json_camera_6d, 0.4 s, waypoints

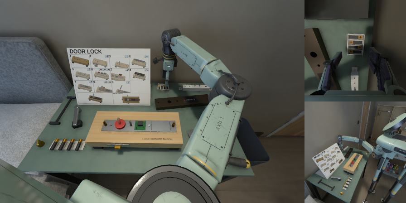R 87 -134 746, 0 67 74, 3 -74 67, 72. Base. Head 22 48. Camera 536, 0 -67 -74
{"arm": {"position": [0.087, -0.134, 0.746], "rotation": [-0.999, -0.029, 0.020, 0.034, -0.739, 0.673], "gripper": 0.072}, "base": [0.000, 0.000, 0.000], "head": [0.383, 0.839]}

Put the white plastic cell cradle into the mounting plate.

{"arm": {"position": [0.077, -0.125, 0.757], "rotation": [-0.999, -0.041, 0.031, 0.051, -0.743, 0.667], "gripper": 0.072}, "base": [0.000, 0.000, 0.000], "head": [0.380, 0.838]}
